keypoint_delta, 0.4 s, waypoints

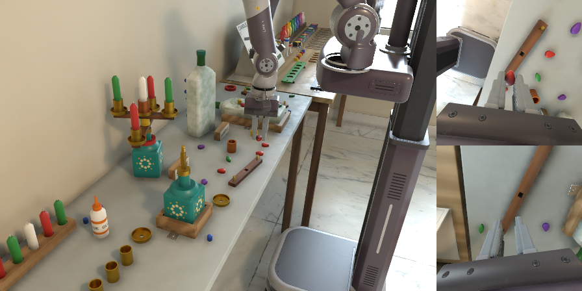R 186 560 1627, -1 100 0, -10 0 -100, 23. L 132 538 1029, -1 100 -2, -98 0 20, 17. Base. Camera 659, 1 49 87, 100 -2 0

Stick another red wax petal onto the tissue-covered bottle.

R483520563509500499489500503 L533499639506501503495501508 B500500500
